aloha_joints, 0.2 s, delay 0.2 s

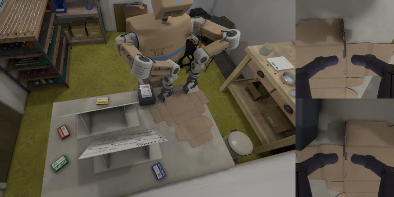R joints 108 7 -112 110 -65 8 104, 331 -102 67, 2 1 -100, 5 100 1, 20, tips 0 -19 129, 0 18 130. L joints 107 9 -110 115 -69 0 101, 341 112 66, 12 -1 -99, 5 100 0, 20, tips 0 19 130, 0 -18 130. Torso joints 510. Base. Camera 757 -509 973, -44 27 -85, 44 90 6
[1.862, 0.162, -1.921, 2.001, -1.206, -0.003, 1.767, 0.16, 0.000, 0.019, 0.130, 0.000, -0.018, 0.130, 1.891, 0.126, -1.959, 1.924, -1.142, 0.135, 1.821, 0.16, 0.000, -0.019, 0.129, 0.000, 0.018, 0.130, 0.510, 0.000, 0.000, 0.000]

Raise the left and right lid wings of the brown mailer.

[1.872, 0.199, -1.984, 1.771, -1.127, -0.035, 1.506, 0.16, 0.000, 0.019, 0.130, 0.000, -0.018, 0.130, 1.907, 0.155, -2.035, 1.699, -1.093, 0.126, 1.573, 0.16, 0.000, -0.019, 0.129, 0.000, 0.018, 0.130, 0.509, 0.000, 0.000, 0.000]
